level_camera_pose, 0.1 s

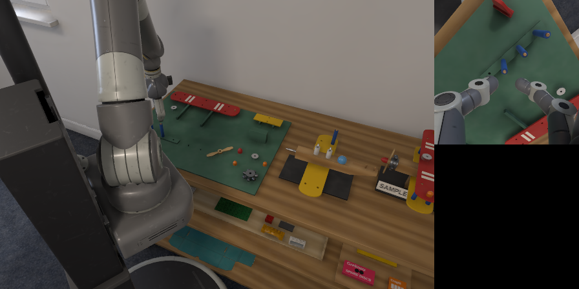R -238 741 1003, -3 100 6, -32 -7 94, 25, tips 0 -25 176, 30 122 159, 0 23 178, -30 125 157. Base. Camera 1636, -1 67 74, 100 2 0
R440685501497600506468493594025t500500500i500500500m500500500r500500500 B500500500

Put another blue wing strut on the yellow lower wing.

R440686501497600506468493594025t500499500i500503497
